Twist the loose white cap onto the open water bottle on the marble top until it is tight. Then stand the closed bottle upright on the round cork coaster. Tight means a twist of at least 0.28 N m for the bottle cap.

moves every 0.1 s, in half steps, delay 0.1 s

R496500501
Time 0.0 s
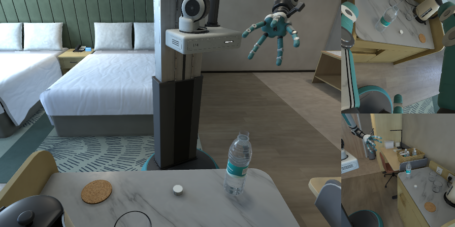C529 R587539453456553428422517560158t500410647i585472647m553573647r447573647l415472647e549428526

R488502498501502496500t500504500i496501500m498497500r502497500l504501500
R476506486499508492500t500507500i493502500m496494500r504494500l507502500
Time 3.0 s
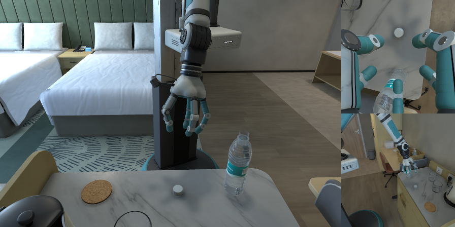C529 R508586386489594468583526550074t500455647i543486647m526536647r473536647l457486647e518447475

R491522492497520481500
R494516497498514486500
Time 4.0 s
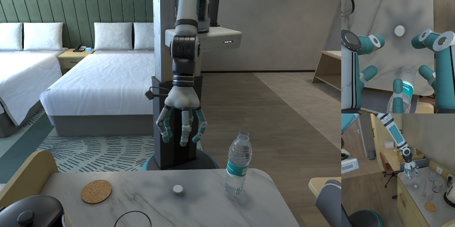C529 R507593383497595470588517544067t500458647i540487647m524533647r476533647l460487647e515453470

R497556471512472502500t500511500i490503500m496495500r504495500l510503500
R496560473514470502500t500505500i495502500m496495500r504495500l505502500
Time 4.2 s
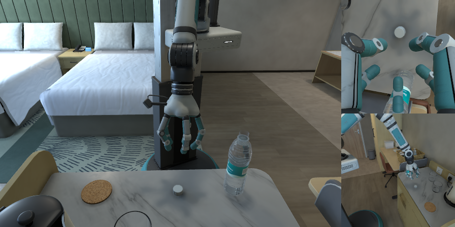C529 R507599379499597474583515554055t500465647i534489647m521529647r479529647l466489647e514458465

R496560475514468502500t500502500m499498500r501498500
R496556477513468504500t500506498i492503497m494492497r506492497l508503497
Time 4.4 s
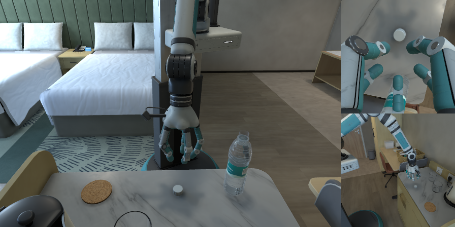C529 R506606376501598480576513564051t500467647i532490647m520527647r480527647l468490647e513465460

R495554481512468504500t500502500i498500500m499498500r501498500l502500500
R499552484512468504500t500503499i495501498m496495498r504495498l505501498
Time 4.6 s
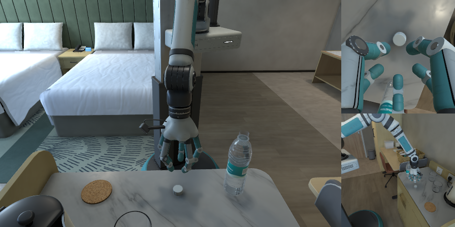C529 R506612374501599484567511573042t500470646i528491645m517523646r483523646l472491645e513472456

R498552486514468502500t500499501i502499501m501502501r499502501l498499501
R500550490514468502500
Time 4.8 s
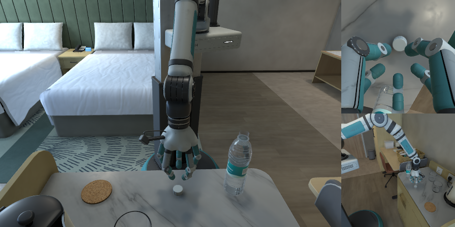C529 R506617372502599490558507581041t500470646i528491645m516523646r483523646l472491645e512479453

R497548491512470504500
R499542496510474504500i501500501l499500501
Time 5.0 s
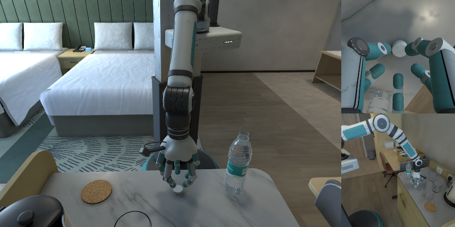C529 R506623371501600495548504588045t500469647i529490646m518525646r482525646l471490646e512486451

R500536498510478504500
R502532500506484501500
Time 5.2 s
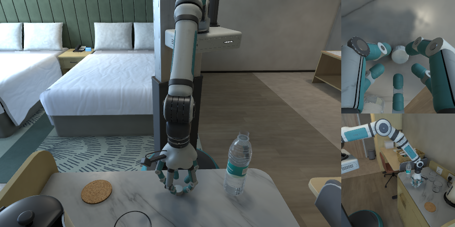C529 R505627370500600499541501591045t500469647i530490647m518525647r482525647l470490647e513492449

R502528502502492500500
R499516504
